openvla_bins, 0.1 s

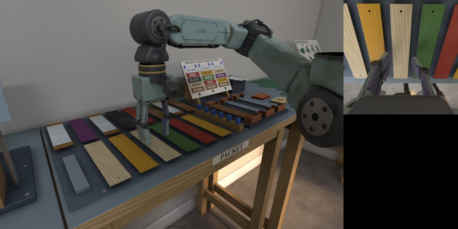R -43 45 501, 1 93 36, 80 -22 56, 53. Base. Camera 260, -1 -93 -36

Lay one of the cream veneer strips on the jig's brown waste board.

128 134 129 128 128 128 113 128 128 128
